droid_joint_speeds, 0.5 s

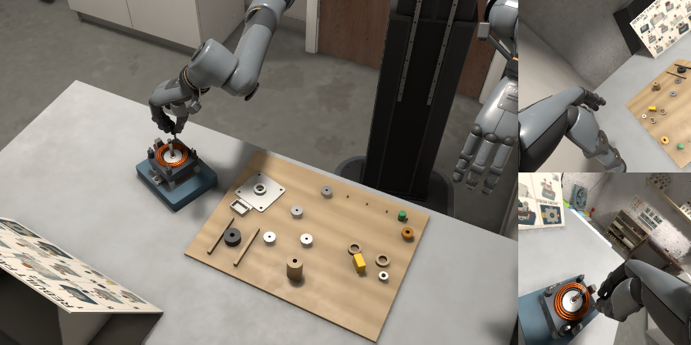R joints -12 30 5 107 -7 -100 93, 381 -535 126, 0 -1 -100, -14 -99 1, 4, tips 16 36 123, 24 58 124, 6 56 124, -14 43 56. L joints 24 8 -24 123 10 -103 17, 522 61 316, 0 0 -100, -93 36 0, 96, tips 17 13 122, 29 -106 123, 6 -107 125, -18 -107 121. Torso joints 776. Base. Camera 1204 -129 1038, -62 -16 -77, -22 98 -3

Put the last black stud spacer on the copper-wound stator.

[-0.02, -0.01, 0.00, 0.00, -0.01, 0.02, 0.00, 1.00, 0.002, 0.003, -0.002, 0.000, 0.000, 0.000, 0.000, 0.000, 0.000, 0.000, 0.000, 0.000, 0.00, 0.00, 0.00, 0.00, 0.00, 0.00, 0.00, 0.00, 0.000, 0.000, 0.000, 0.000, 0.000, 0.000, 0.000, 0.000, 0.000, 0.000, 0.000, 0.000, 0.000, 0.000, 0.000, 0.000]
